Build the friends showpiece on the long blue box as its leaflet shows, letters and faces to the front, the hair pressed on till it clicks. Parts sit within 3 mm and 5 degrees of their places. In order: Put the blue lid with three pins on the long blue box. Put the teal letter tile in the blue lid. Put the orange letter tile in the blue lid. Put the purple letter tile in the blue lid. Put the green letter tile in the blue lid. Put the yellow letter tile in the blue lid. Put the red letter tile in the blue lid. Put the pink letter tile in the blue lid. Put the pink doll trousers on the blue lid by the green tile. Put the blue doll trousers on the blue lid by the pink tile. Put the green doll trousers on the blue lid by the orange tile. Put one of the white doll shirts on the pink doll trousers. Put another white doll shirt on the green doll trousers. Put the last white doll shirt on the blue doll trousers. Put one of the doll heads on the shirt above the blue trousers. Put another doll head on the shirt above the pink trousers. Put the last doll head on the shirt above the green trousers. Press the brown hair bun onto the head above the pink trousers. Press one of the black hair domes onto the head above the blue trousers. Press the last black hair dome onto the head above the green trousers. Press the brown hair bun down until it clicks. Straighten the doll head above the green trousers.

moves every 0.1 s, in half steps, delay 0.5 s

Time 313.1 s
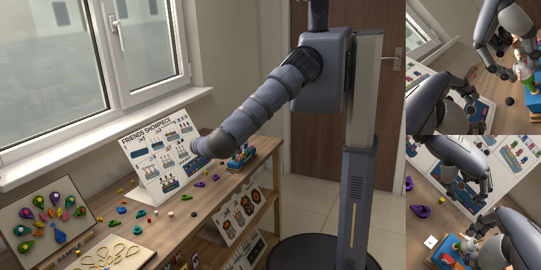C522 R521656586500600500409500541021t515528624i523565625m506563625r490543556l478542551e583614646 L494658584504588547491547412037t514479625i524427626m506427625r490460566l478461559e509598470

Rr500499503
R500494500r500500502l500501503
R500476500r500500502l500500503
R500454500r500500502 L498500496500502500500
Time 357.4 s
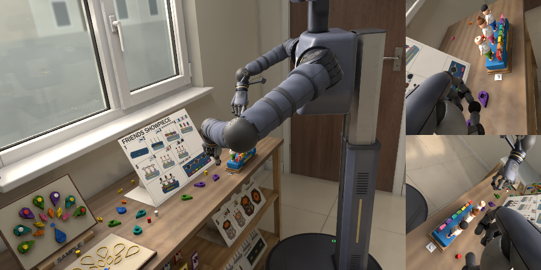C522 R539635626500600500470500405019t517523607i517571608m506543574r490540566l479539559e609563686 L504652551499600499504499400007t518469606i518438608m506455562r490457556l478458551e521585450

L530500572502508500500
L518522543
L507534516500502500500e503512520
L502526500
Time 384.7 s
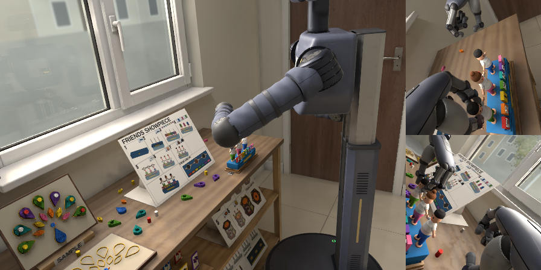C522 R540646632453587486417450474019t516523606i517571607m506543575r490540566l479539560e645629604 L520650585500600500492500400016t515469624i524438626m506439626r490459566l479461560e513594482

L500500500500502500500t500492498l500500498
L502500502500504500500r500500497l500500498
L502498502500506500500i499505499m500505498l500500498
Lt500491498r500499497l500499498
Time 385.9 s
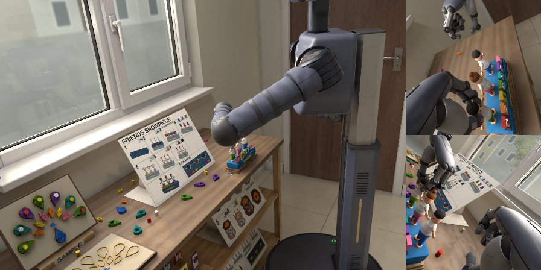C522 R540646632453587486417450474019t516523606i517571607m506543575r490540566l479539560e645629604 L521650585500600500487500401012t515467624i523439625m506440625r490459557l478459552e513593483

hold
hold
hold
L500498500
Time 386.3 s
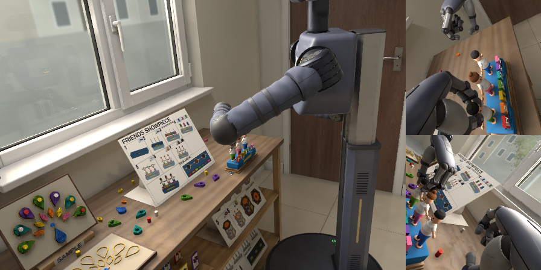C522 R540646632453587486417450474019t516523606i517571607m506543575r490540566l479539560e645629604 L521650586500600500485500401012t515467624i523439625m506440625r490458556l478458551e512592483

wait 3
L502500500500502500500
L502500500500504500500
L500500500500506500500
L500500498500506500500
L502500498500506500500
L502500498500506500500
hold
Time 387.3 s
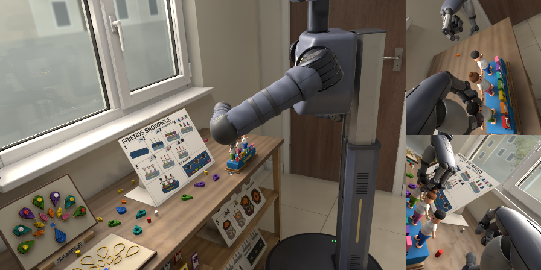C522 R540646632453587486417450474019t516523606i517571607m506543575r490540566l479539560e645629604 L521649586500600500484500401012t515467624i523439625m506440625r490458556l478458551e512592483

L500498500500504500500
hold
L500500500
hold
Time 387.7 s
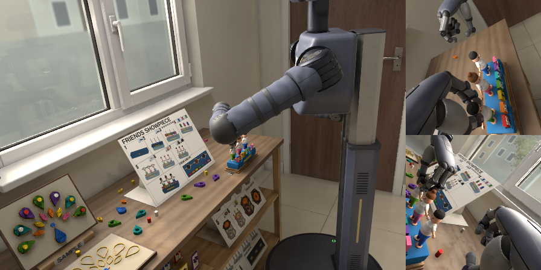C522 R540646632453587486417450474019t516523606i517571607m506543575r490540566l479539560e645629604 L521649585500600500480500402012t515467624i523439625m506440625r490458556l478458551e512592483

hold
Lt500493498i500503499m500504499r500499500
Lt500498500i500501500m500501500
Lt500501500i500499500m500499500r500501500
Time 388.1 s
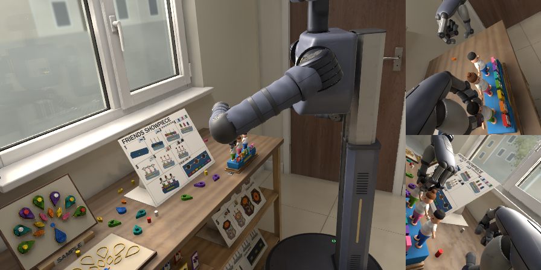C522 R540646632453587486417450474019t516523606i517571607m506543575r490540566l479539560e645629604 L521649585500600500477500403012t515467624i523439625m506440625r490458556l478458551e512591484

Lt500502500i500498500m500498500r500501500
Lt500503500i500496500m500497500
Lt500504500i500496500m500496500
Lt500506500i500494500m500493500r500500503l500501504
Lr500501503l500501503
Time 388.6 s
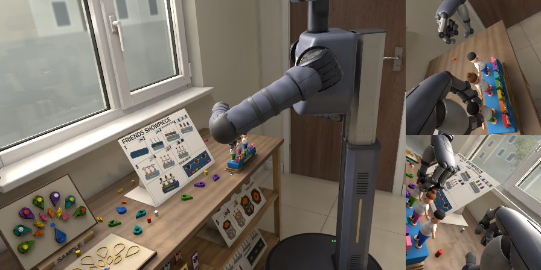C522 R540646632453587486417450474019t516523606i517571607m506543575r490540566l479539560e645629604 L521649585500600500477500403013t515468624i524439626m507440626r490457556l478458551e512591484

Lr500501507l501502506
Ll500501503
L500496500t500501500l500500503
L500476500r500500502l500500502
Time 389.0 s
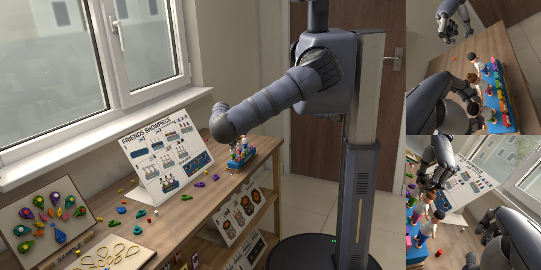C522 R540646632453587486417450474019t516523606i517571607m506543575r490540566l479539560e645629604 L521649585500600500477500403021t515471624i524435625m507436625r490458556l478458551e512591484

L500454498r500500502
L500444494504496500500r500500502
L503450488510488501500r500500502l501500501
L505468476522474501500
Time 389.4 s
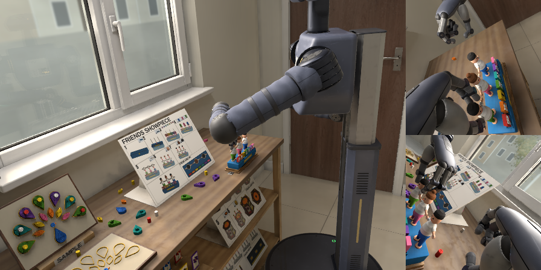C522 R540646632453587486417450474019t516523606i517571607m506543575r490540566l479539560e645629604 L521649585500600500477500403029t515475624i524431625m507431626r490460563l478461557e512591484

L508486460532462502500
L509506444540454500500
L510520432542450500500
L508532426540450502500e629580385
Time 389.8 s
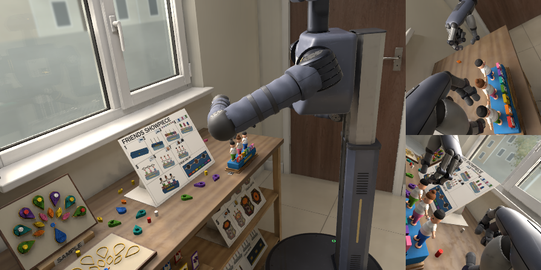C522 R540647632453587486417450474019t516523606i517571607m506543575r490540566l479539560e645629604 L521640585500600502479502402029t515475624i524431625m507431626r490460565l478461558e510588482

L508538426534452504500e636564401
L507536438526460505500e626550427
L507532452520468505500e611540454
L504522472510480505500
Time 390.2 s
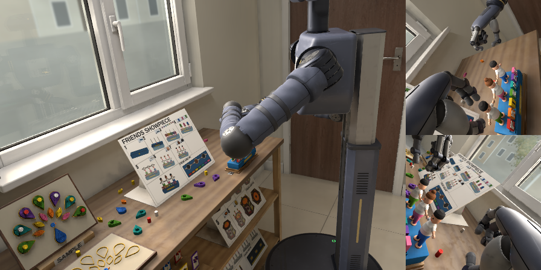C522 R540646632453587486417450474019t516523606i517571607m506543575r490540566l479539560e645629604 L522638576495597526508526404030t515475624i524431625m507431626r490460566l479461559e519596464

hold
hold
L500502500500500500500
hold
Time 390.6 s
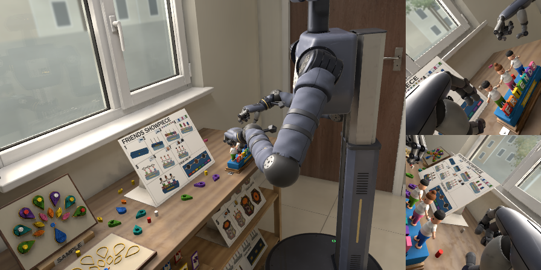C522 R540646632453587486417450474019t516523606i517571607m506543575r490540566l479539560e645629604 L523644563481588543536547419030t515476624i524431625m507431626r490460566l479461559e546609444

hold
L500500500
hold
hold
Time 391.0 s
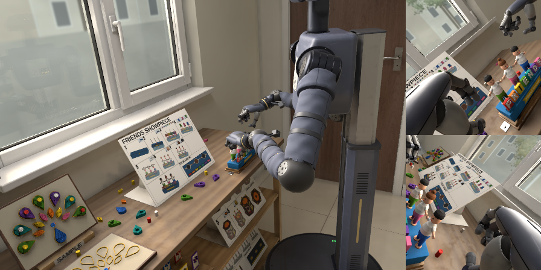C522 R540646632453587486417450474019t516523606i517571607m506543575r490540566l479539560e645629604 L523646561477587544540550423030t515476624i524431625m507431626r490460566l479461559e555613441

hold
hold
hold
hold
